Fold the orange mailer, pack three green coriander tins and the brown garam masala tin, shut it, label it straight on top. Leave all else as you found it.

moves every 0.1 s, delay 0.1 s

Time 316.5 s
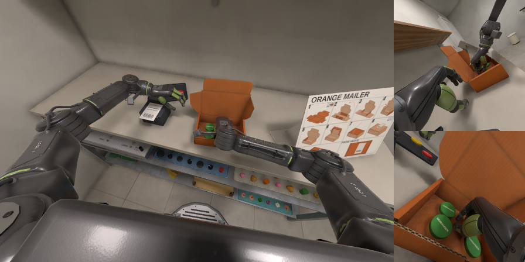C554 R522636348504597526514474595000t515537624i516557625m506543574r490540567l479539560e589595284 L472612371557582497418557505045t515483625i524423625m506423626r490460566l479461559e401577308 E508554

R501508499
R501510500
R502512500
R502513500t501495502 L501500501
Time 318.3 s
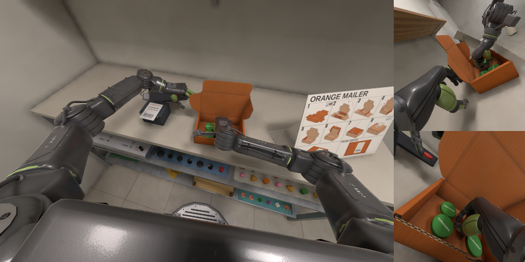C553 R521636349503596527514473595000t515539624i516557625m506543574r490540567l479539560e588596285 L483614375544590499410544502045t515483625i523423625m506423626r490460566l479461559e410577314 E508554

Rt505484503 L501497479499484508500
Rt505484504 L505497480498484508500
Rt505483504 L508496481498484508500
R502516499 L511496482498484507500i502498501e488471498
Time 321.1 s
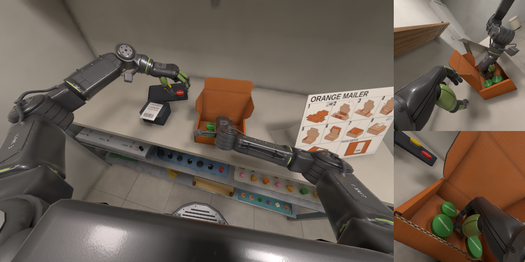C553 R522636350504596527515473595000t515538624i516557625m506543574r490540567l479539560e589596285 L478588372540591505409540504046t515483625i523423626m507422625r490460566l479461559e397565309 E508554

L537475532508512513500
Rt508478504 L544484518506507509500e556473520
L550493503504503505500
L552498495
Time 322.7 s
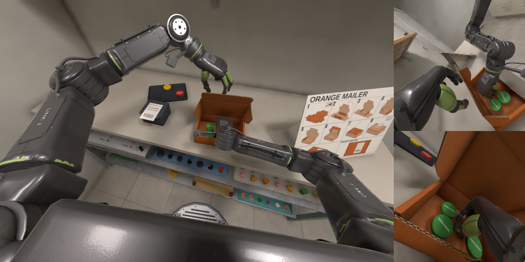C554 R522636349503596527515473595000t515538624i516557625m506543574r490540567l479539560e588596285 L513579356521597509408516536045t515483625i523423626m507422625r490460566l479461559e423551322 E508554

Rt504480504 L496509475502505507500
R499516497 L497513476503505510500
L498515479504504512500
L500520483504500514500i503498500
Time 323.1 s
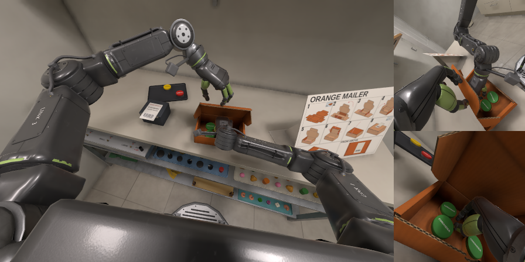C554 R522636349503596527515473595000t515538624i516557625m506543574r490540567l479539560e588596285 L512583346510599512409504541045t515483625i522424625m507422625r490460566l479461559e421550322 E508554

Rt504479503 L501524489505497516500
L502526496505493516500i503497500e514488502
L502524502505490513500i502497500e515488502
L500518505503492508500i499499500
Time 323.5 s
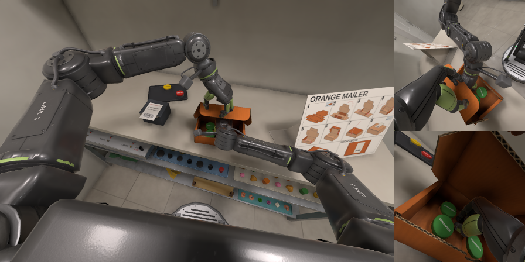C553 R522636350503596527515473595000t515539624i516557625m506543574r490540567l479539560e588596285 L512592343488597519408482534045t515483625i525422625m506423624r490460566l479461559e426546323 E508554

Rt503478504 Li498501500m500499502
Lm500498502
R499516498 L498502503500500501500
Rt503478504 Lm500498501
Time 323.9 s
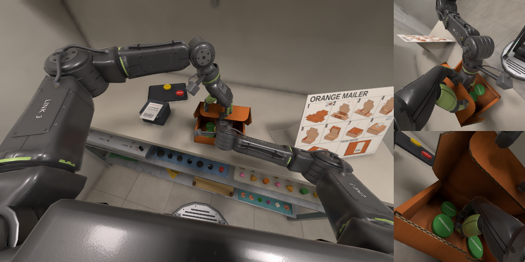C553 R522636350503596527515473595000t515539623i516557625m506543574r490540567l479539560e588596285 L512595343483597520407478530045t515483625i524423625m507424625r490460566l479461559e428544323 E508554

Lm500498501
Lm500497501
Rt503477504
Rt503468502i499508500 L500500503499501500500
Rt503453499i499520500 L501491505498506496500
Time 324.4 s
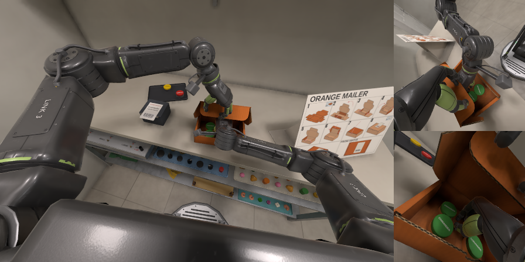C553 R522636350503596527515472595000t514539623i516557625m506543574r490540567l479539560e588596285 L512594343483597520407477530045t515483625i524423625m507424625r490460566l479461559e428544323 E508554

Rt502449498 L502481509497510492500m499497501
Rt502448497 L502475517496508490500
L501473524495506489500m499497501
L501473527495504488500
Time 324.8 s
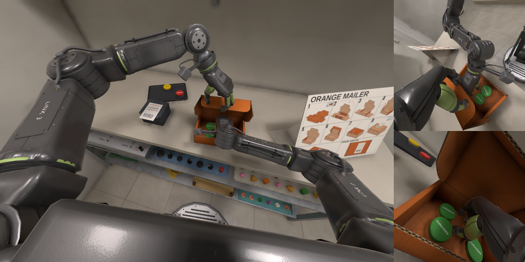C554 R522635350503596528515472595017t515528623i515576625m506543574r490540567l479539560e588596284 L513586347496599516409490541046t515483625i524423625m506422626r490460566l479461559e427546322 E508554

R498517491t504457497 L497475528495500489500m500499501
R499510492t505461497 L481483523495490494500m500501500e487498497
R500501493t503464497 L464491517495480499500m501502499e470495494
R500489492498501499500t505470497 L455496512494475502500e460495489
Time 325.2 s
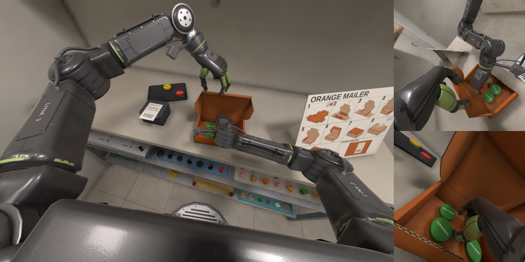C554 R522634349503596526515474595032t517513625i515577625m506543574r490540567l479539560e588595285 L508578358508599509406504534047t515483625i524422625m506421626r490460566l479461559e427547322 E508554

R500478489498501499500t505481497 L453499508494474503500e462495488
R498466480499501500500t502506501 L457502507495474504500
R498466467t496524502 L466508507496473503500i500501500
R501469461499499500500t494526502 L483515509497473502500
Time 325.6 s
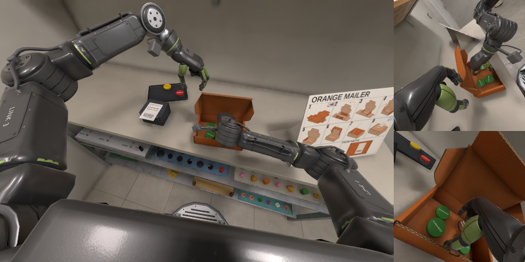C554 R522624342504597523516477596051t521494623i515577625m506543574r490540567l479539560e589592285 L489578361501600502400501496046t515483625i524423625m507422625r490460566l479461559e410544316 E508554

R510473462497495499500t497520500e516489496 L496522509499473500500
R527478472494489499500t498509500e536481484 L504527509500473500500
R543482481492485499500t499502500e553474468 L506527509500474500500
R550485485491483499500e557468457 L506522507500479500500
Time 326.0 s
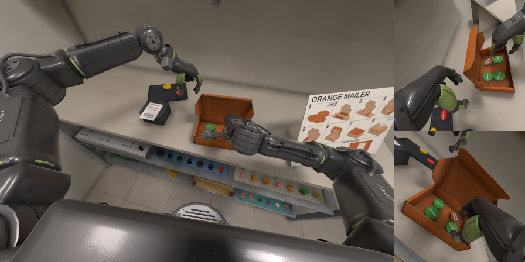C554 R529613329503598518505482598028t516517624i515577625m506543574r490540567l479539560e598588283 L487589366501600500410501456045t515483625i524423625m507422625r490460566l479461559e404545313 E508554

R550485487490482499500 L505515504501484500500
R548485487490482499500 L502507501
R547484491491482500500 L500501499500498499500
R544484503492480500500
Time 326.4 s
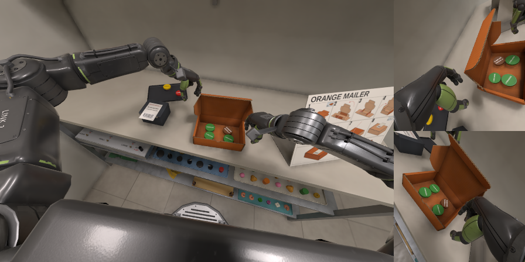C554 R550608323502600504478496597029t515516625i515577625m506543574r490540567l479539560e619574263 L488594368501600501420501440045t515483625i524423625m507422625r490460566l479461559e404546314 E508554

R538482518494478499500
R526483533497479499500 L499500500
R514485543499481500500
R501490547500484500500
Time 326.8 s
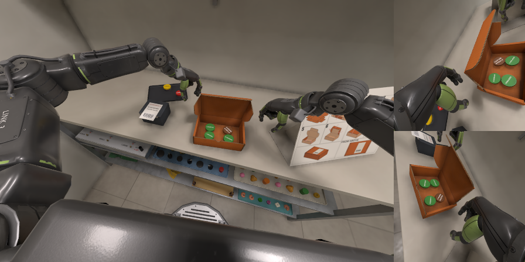C554 R564601333502600498450503587029t515516625i515577625m506543574r490540567l479539560e624565255 L488594368501600500420501440045t515483625i524423625m507422625r490460566l479461559e404546314 E508554

R494493545501488500500
R490496536501493500500
R491497525501496499500
R495498512
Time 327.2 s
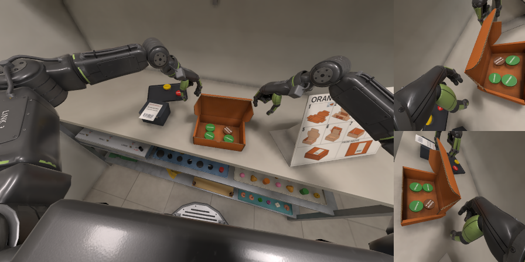C554 R562598351501600498437502578029t515516625i515577625m506543574r490540567l479539560e616567270 L488595368501600500420501440045t515483625i524423625m507422625r490460566l479461559e404546313 E508554

hold
R500499499500500500500
hold
hold
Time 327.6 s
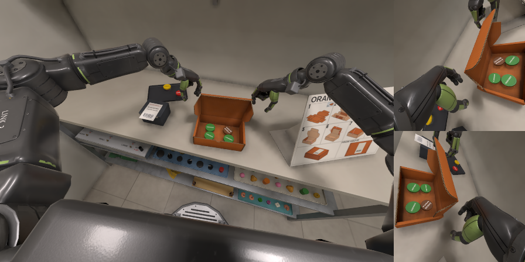C554 R562598353502600499436502577029t515516625i515577625m506543574r490540567l479539560e614567273 L488594368501600500420501440045t515483625i524423625m507422625r490460566l479461559e404546313 E508554

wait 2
R498500499 L498500499
hold
R498499499
L499499499
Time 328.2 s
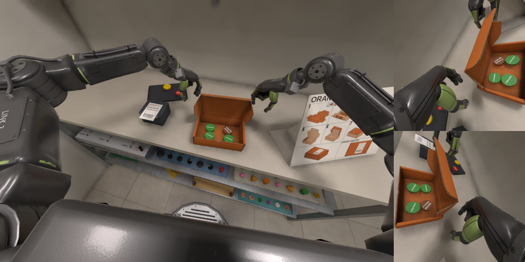C554 R561598353502600499436502577029t515516625i515577625m506543574r490540567l479539560e614567274 L488595368501600500420501440045t515483625i524423625m507422625r490460566l479461559e404546313 E508554

hold
L499499499500499501500
R493498498e499498502 L505500497
R483497498e495497507 L515502494499501502500e514495506
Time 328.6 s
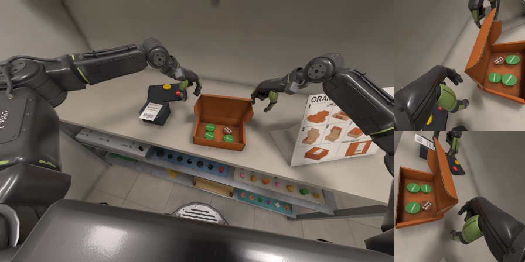C554 R561598353502600499436502577029t515516625i515577625m506543574r490540567l479539560e614567274 L488595368501600500420501440045t515483625i524423625m507422625r490460566l479461559e404546313 E508554

R477496499500501500500e492498511 L521503492499501503500
R476497501 L522501493
R477498501 L520501493
R479499500 L518500493
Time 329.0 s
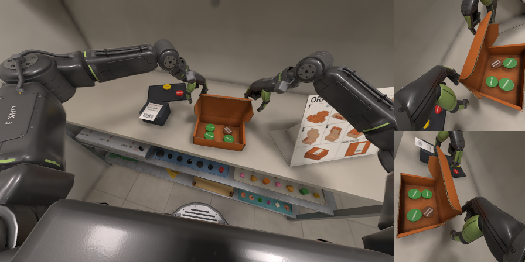C554 R553597353502600499437502577029t515516625i515577625m506543574r490540567l479539560e611567277 L495596366498600499420498440045t515483625i524423625m507422625r490460566l479461559e410544316 E508554

R482499497501500501500 L514500491501501499500
R485500494502500502500 L510500489501501497500
R489501490503500503500 L505501486502500495500
R494503486506500505500t501502500 L499503484504500493500t501499499
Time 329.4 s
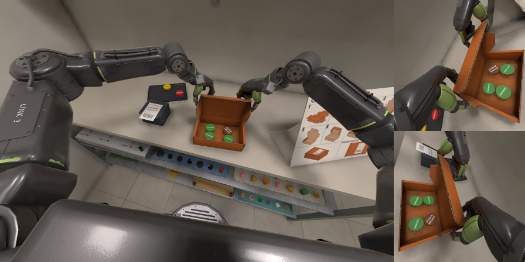C554 R545598353501600500437501577030t514515625i515577625m506543574r490540567l479539560e609567280 L502597362499600500419500441046t514485625i524423625m507422625r490460566l479461559e413544317 E508554

R496504483508499506500 L495504483505501491500
R497506481508498507500t502503500 L495506482505501490500
R498507483509498508500 L495507483505502490500t502499500
R499509484509497508500 L495508485505503490500
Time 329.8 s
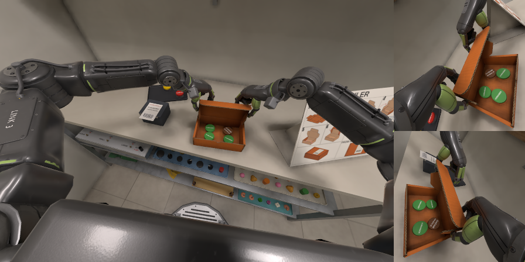C554 R543600347492599510436487576030t514515625i515577625m506543574r490540567l479539560e614571272 L502599356512599507420513442046t514484624i524423625m507422625r490460566l479461559e405549314 E508554

R499510484509496508500 L496510486505503490500t502498500
R499511485508496508500 L496511486505504490500e482515488
R499513486508495508500e509505476 L496512486505505490500
R499513486508495507500t502502499 L496512487504505490500
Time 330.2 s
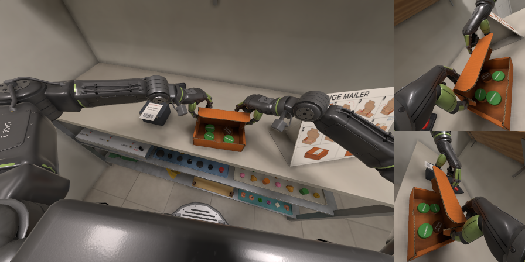C554 R542603341480595522435470570029t515516625i515577625m506543574r490540567l479539560e620575260 L500603351527595514420530448046t515484624i524423625m507422625r490460566l479461559e396555309 E508554

R500509490506496505500 L497509490503504492500
Lt501499501
Rt501501500 Lt501499501
hold
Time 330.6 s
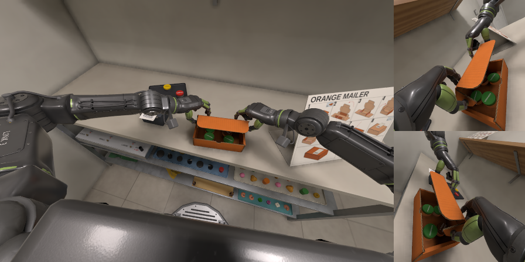C554 R542608337471591528434459563029t516517624i515578625m506543574r490540567l479539560e622576253 L500607347538591516421541454046t515484624i524422625m507422625r490460566l479461559e391561305 E508554

R499499499
R501499499 L497495501499499501500
R504499498t500501501 L493487503499498503500
R504500498 L492479504498497506500
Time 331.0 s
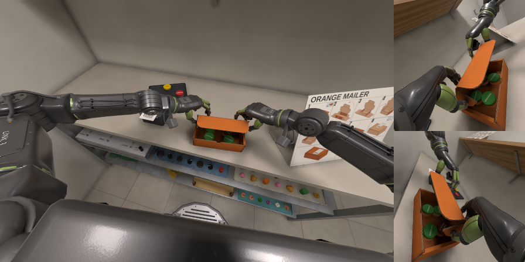C554 R542608337471591528434459563029t516517624i515578625m506543574r490540567l479539560e622576253 L499606347537592516421540453046t515484625i524422625m507422625r490460566l479461559e391560305 E508554

R502500498i500497501 L493475501497497509500
L497472496494497514500t499500499
Ri500496500 L501470489491497519500
L507475486489493518500t499501500
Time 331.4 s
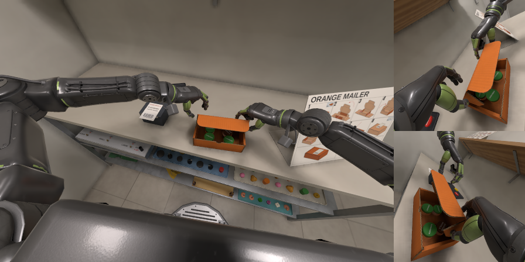C554 R543607337471591528434459563029t516517625i515579626m506544574r490540567l479539560e623576252 L496596348524596512419526448045t516483625i524423625m507422625r490460566l479461559e393550307 E508554

L512487489487488511500
Rt500500499i501496499 L514497493486484506500
L514501495487482503500e527490512
Rt499500499i501495499 L515501495488482502500e525490510
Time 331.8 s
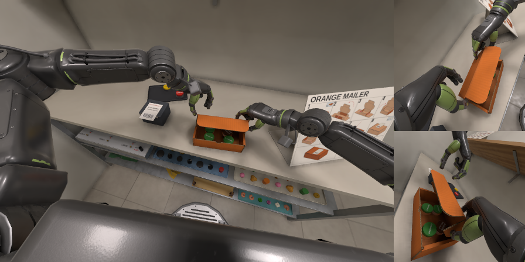C554 R543608337471591528434459563029t516517625i515578626m506544574r490540567l479539560e622576252 L500590343505600494426500433046t515484625i524423625m507422625r490460566l479461559e404539313 E508554

L515502495487482502500
Ri500496500 L515501496487482502500
L514502496488482502500
L513505495492485501500
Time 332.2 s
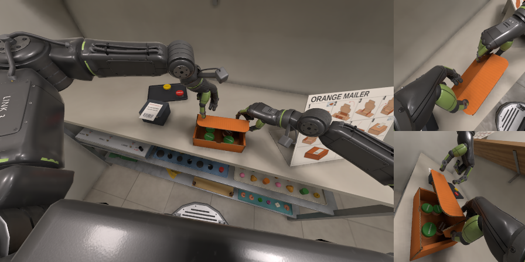C554 R543607337471591528434460563029t515516624i515577625m506543574r490540567l479539560e623576252 L507591340506597476447483417046t515484625i524423625m507422625r490460566l479461559e415536317 E508554

Ri501496500 L511508493497490499500
L509511492502495498500
L508514492506499497500
Rt500501501 L507515493508500497500
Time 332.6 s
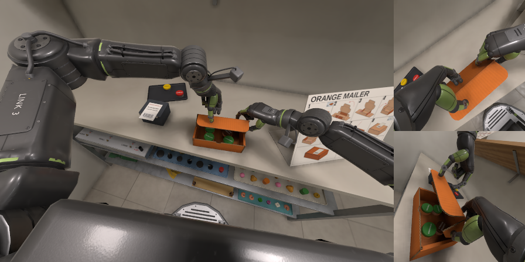C554 R543607337471591528434459563029t515516624i515577625m506543574r490540567l479539560e622576252 L512595338511595471461478411046t515484625i524423625m507422625r490460566l479461559e421536319 E508554

L507514492508500497500e505504502
Ri500499500 L506510494505500497500
Ri500503500 L503505496502500499500t501498499m500501500
Rt501502500
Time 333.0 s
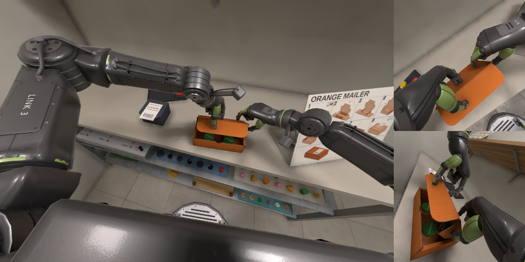C554 R543607337471592528434460563028t514516625i516574625m506543574r490540567l479539560e623576252 L516600336515597481461489409047t515485625i524423625m507422625r490460566l479461559e423538320 E508554

hold
Ri499501500 L498500499
Lt500498500
Rt501502499 Lt500497500
hold
R498498499
Lm499502500
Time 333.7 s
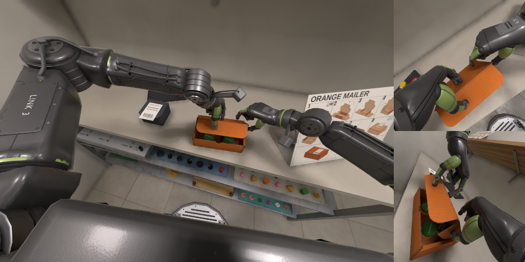C554 R543607337471591528434460563029t515516624i515577625m506543574r490540567l479539560e622576252 L516601336515597482461489409046t515484624i524423625m507422625r490460566l479461559e423538320 E508554

Rt501502500
R498499499
R499497499
R501489500499501500500t501503500
R503481504497501498500
R502477512494498493500 Lt499497500m500502500
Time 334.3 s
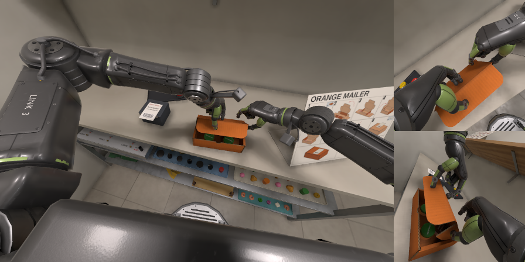C554 R544604337472592527434460564028t515517624i515577625m506543574r490540567l479539560e623575252 L516601336515597482461489409046t515484624i524423625m506422625r490460566l479461559e423538320 E508554

R497476521491494489500t500499500
R490479531489491486500 Lm500503500
R484487538488488486500
R478500539491485488500 Lt499497500
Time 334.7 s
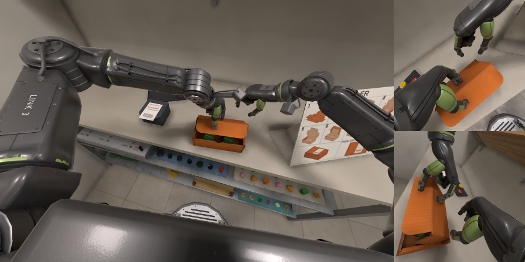C554 R542596348485598512423481561028t515517624i515577625m506543574r490540567l479539560e616571269 L516601336515597482461489409045t515484624i524423625m506423626r490460566l479461559e423538320 E508554

R476513536495484491500
R478526529497483493500
R482535521498481495500
R486542511499482496500 Lt499498500
